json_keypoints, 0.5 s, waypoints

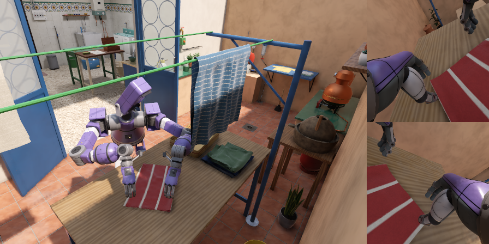R 627 -12 92, 5 0 -100, 100 -2 5, 49, tips 15 15 125, 21 79 125, 4 79 126, -12 80 122. L 682 180 92, 5 -2 -100, -86 51 -5, 49, tips 15 -15 125, 21 -78 125, 4 -79 126, -13 -79 121. Base. Camera 1473 -3 995, -83 26 -50, 28 96 4
{"right": {"points": [620.6, -11.9, 212.3, 592.3, -11.4, 90.7, 661.6, -12.6, 94.3], "thumb": [14.6, 14.7, 124.6], "index": [21.4, 78.9, 125.4], "middle": [3.7, 79.3, 125.8], "ring": [-12.4, 79.7, 121.7]}, "left": {"points": [676.4, 183.2, 211.8, 652.6, 198.0, 90.2, 711.5, 162.9, 93.8], "thumb": [15.2, -14.9, 124.6], "index": [21.5, -78.3, 125.4], "middle": [3.9, -78.8, 125.8], "ring": [-12.7, -79.2, 121.5]}, "base": [0.0, 0.0, 0.000]}

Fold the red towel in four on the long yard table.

{"right": {"points": [620.4, -11.8, 212.5, 591.9, -11.4, 90.8, 661.6, -12.6, 94.5], "thumb": [14.8, 14.8, 124.6], "index": [21.3, 78.4, 125.5], "middle": [3.7, 79.4, 125.7], "ring": [-12.4, 79.2, 121.7]}, "left": {"points": [676.3, 182.9, 212.2, 652.6, 197.8, 90.6, 711.7, 162.7, 94.3], "thumb": [15.5, -14.9, 124.6], "index": [21.4, -78.5, 125.5], "middle": [3.9, -78.0, 125.7]}, "base": [6.4, 41.3, -0.077]}
